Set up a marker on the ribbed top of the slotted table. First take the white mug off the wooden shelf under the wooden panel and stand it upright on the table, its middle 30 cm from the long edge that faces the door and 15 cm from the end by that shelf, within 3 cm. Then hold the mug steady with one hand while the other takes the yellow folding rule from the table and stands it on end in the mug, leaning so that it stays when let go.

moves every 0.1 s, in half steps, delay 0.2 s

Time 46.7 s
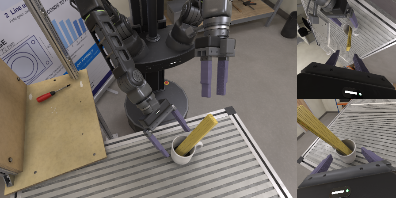C555 R517649306556565449432500426110e443564404 L541603321499570429582542539054e574557448

R482452518
R489474511
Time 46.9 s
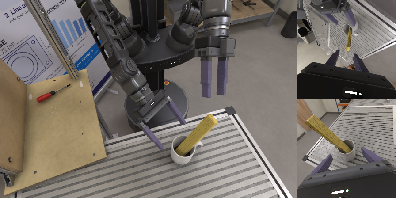C555 R513642310556565449432500426110e441560411 L541603321499570429582542539054e574557448

R496490505
hold
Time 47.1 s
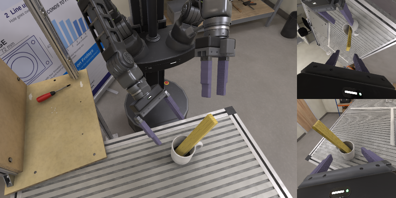C555 R512637311556565449432500426110e440558415 L541603321499570429582542539054e574558448

R501498503
hold
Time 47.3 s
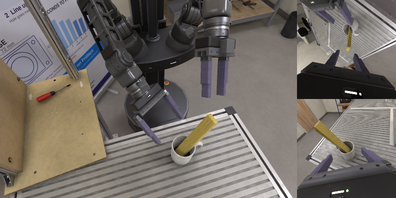C555 R511637311556566449433500426110e440558416 L541603321499570429582542539054e574558448

hold
hold
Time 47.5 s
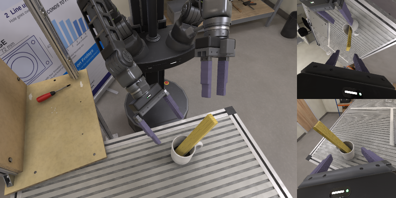C555 R511637311556566449433500426110e440558416 L541603321499570429582542539054e574558448

hold
hold
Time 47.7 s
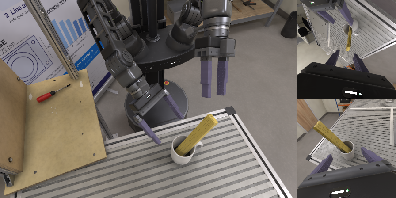C555 R511637311556566449433500426110e440558416 L541603321499570429582542539054e574557448

hold
hold
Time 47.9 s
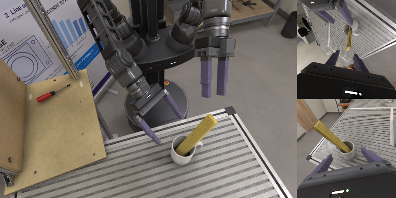C555 R511637311556566449433500426110e440558416 L541603321499570429582542539054e574557448

hold
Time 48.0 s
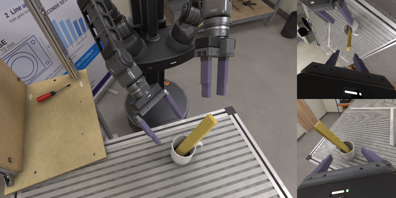C555 R511637311556566449433500426110e440558416 L541603321499570429582542539054e574557448

hold
hold
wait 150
done
